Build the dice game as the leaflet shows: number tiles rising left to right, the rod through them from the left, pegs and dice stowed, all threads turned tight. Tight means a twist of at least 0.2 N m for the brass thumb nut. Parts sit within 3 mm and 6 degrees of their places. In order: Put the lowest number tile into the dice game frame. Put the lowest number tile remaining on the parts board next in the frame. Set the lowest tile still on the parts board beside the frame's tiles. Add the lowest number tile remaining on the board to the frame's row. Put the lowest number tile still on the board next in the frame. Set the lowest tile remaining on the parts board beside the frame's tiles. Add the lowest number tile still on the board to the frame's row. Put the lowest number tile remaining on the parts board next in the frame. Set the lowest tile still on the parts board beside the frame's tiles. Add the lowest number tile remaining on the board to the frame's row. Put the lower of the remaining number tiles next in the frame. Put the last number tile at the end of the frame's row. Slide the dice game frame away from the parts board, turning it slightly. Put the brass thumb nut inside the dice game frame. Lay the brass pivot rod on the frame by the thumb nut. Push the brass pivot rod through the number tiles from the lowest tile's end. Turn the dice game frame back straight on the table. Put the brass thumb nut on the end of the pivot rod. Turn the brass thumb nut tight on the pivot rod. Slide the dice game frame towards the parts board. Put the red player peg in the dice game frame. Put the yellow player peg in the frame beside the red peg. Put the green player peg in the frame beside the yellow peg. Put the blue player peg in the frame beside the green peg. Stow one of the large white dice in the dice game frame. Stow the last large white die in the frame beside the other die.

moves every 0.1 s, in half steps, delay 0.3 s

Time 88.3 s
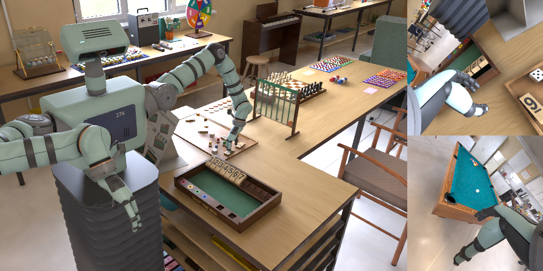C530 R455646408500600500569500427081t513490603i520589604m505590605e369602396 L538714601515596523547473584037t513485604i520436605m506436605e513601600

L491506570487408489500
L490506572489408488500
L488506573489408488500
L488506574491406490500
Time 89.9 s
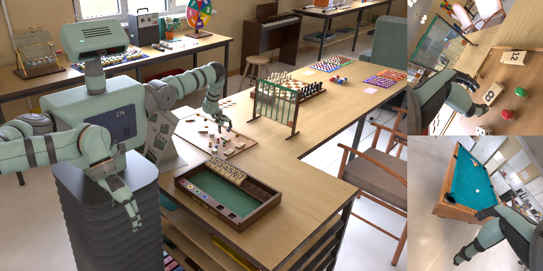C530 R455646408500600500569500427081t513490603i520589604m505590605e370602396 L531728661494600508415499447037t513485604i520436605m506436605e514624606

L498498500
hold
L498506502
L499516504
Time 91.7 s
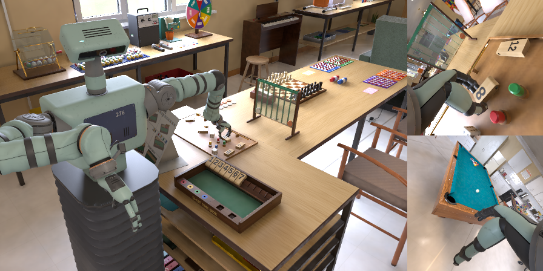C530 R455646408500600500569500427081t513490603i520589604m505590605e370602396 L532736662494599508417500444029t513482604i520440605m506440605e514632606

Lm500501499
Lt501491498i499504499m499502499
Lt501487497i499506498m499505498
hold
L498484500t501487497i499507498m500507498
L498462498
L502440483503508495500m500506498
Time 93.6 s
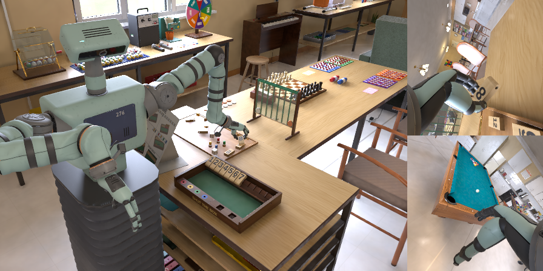C530 R455646408500600500569500427081t513490603i520589604m505590605e370602396 L550711615526590535403525508022t513479604i519444605m505444605e512604603

L485496370538538495500
L483498373536534498500
L482502375534530498500e541564464
L482508385533526499500e545568453
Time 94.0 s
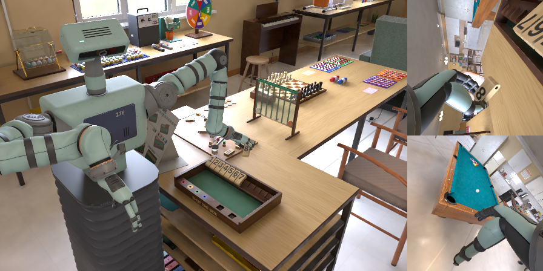C530 R455646408500600500569500427081t513490603i520589604m505590605e370602396 L553708586544577547414521546022t513479604i519444605m505444605e516609601

L486514403527520500500
L488522431516512500500
L491530461508508500500
L494524485504504499500
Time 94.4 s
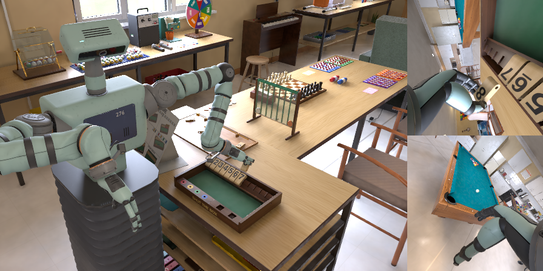C530 R455646408500600500569500427081t513490603i520589604m505590605e370602396 L550709559556563554427507568022t513479604i519444605m505444605e524623594

L497510497
Lt500487496
hold
hold
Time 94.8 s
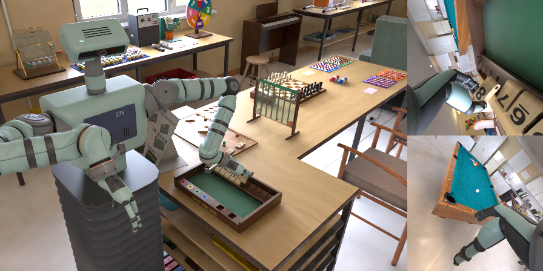C530 R455646408500600500569500427081t513490603i520589604m505590605e369602396 L549715549560558556432500573022t513479604i519444605m505444605e529633586

L505510495515490511500
L510520491527482518500
L506516492520486514500
L503508497
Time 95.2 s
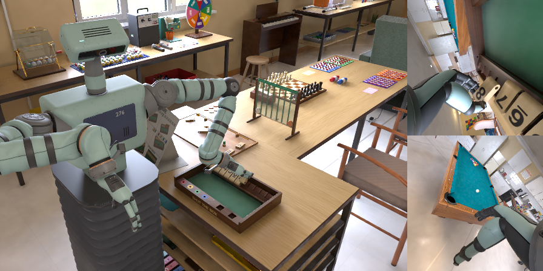C530 R455646408500600500569500427081t513490603i520589604m505590605e369602396 L549715549560558556432500573022t512479604i519444605m505444605e529633586

L502502500
L500500500498502498500
L497500503490508490500
L491502504484512485500
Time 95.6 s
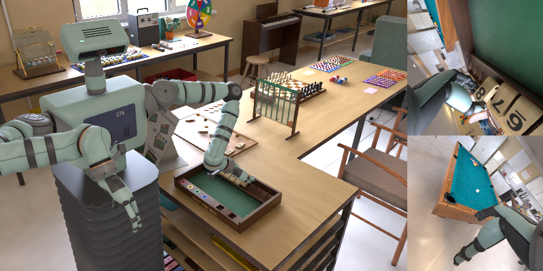C530 R455646407500600500569500427081t513490603i520589604m505590605e369602396 L551719548549554568426484566022t512479604i519444605m505444605e531636581

L488504503487510487500
L490504502492506492500
L494502501495504497500
hold
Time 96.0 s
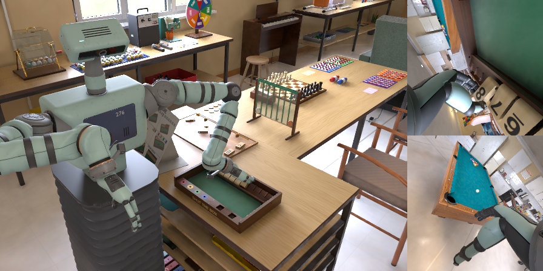C530 R455646408500600500569500427081t513490603i520589604m505590605e369602396 L551720548555556562429493570022t512479604i519444605m505444605e530638583

hold
hold
Lt500494499i500503499m500503499
L498496500t499500500i500501500m500501500
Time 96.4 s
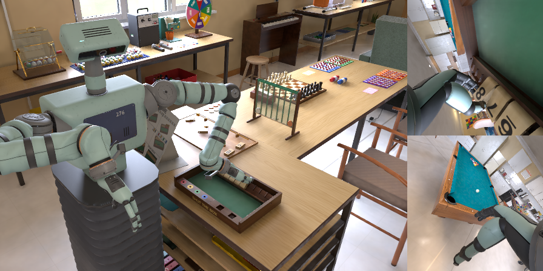C530 R455646408500600500569500427081t513490603i520589604m505590605e369602396 L550721548559556558431499572022t512479604i519444605m505444605e529639583

L498494498t500501500i500499500m500499500
L496494499t500501500i500498500m500498500
L496496499t500502500i500498500m500497500
L496494501t500502500i500497500m500497500
L493478504t500505500i500495500m500495500
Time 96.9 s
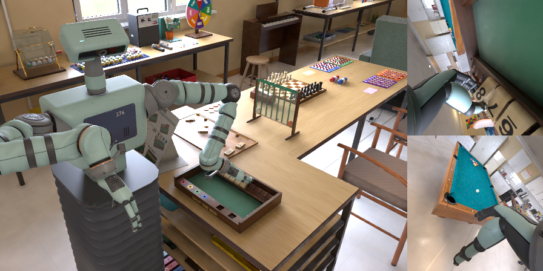C530 R455646408500600500569500427081t513490603i520589604m505590605e369602396 L550721548559556558431499572025t512481604i520443605m505443605e529639583

L489466515498498502500t501504500
L495468559490498509500i500497500m500497500
L505474601483498514500
L510482625478498519500
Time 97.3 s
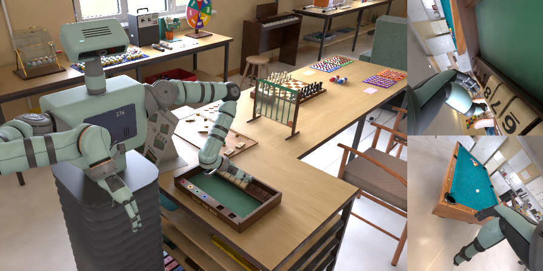C530 R455646408500600500569500427081t513490603i520589604m505590605e369602396 L549718548559557558431498572033t512484604i520438605m505438605e529637584

L512488635473498525500
L515488636469496528500
L511490635468496530500
L492498633470496530500
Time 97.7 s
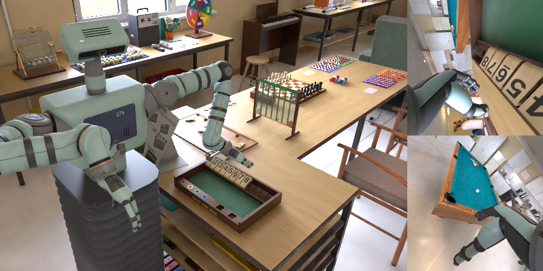C530 R455646408500600500569500427081t513490603i520589604m505590605e369602396 L550714570551571549430500572037t513485604i520436605m505436605e522619597

L470508628470494530500
L444520615472494529500
L426534597475496526500
L432544571478496521500
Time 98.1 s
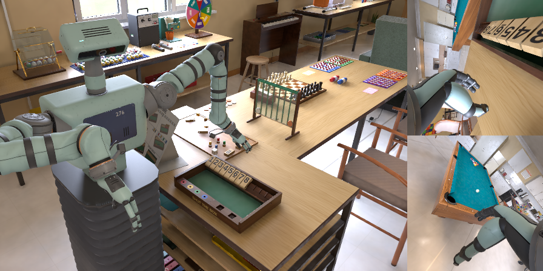C530 R455646408500600500569500427081t513490603i520589604m505590605e369602396 L550714599533589532428501570037t513485604i520436605m505436605e512603602

L450552549485496516500
L471548525492498510500
L489536507e513546495
L498518498e509524494
